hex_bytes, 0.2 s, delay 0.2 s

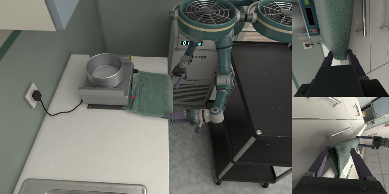R 148 940 816, -47 14 -87, 74 -48 -47, 61. L 114 890 560, -89 42 18, 41 91 -8, 42. Camera 1796, 0 79 62, 100 0 0

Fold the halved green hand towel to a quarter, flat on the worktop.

7FE807802800800800E858067F97FF7F97FA810BF5
